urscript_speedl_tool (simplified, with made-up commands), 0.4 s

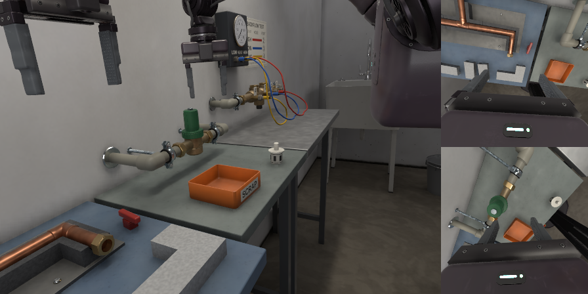R -36 67 727, 1 100 0, 99 -1 13, 70. L -187 8 379, 0 100 0, 43 0 90, 110. Base. Camera 278, -2 28 96, 100 7 0

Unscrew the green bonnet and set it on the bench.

right: speedl(in_tool([0.044, -0.107, 0.028, 0.00, -0.01, 0.73]), a=5)
right: rq_move(94)
left: speedl(in_tool([0.000, -0.001, 0.000, 0.00, 0.00, 0.00]), a=5)
left: rq_move(0)
set_base([0.000, 0.000, 0.000])
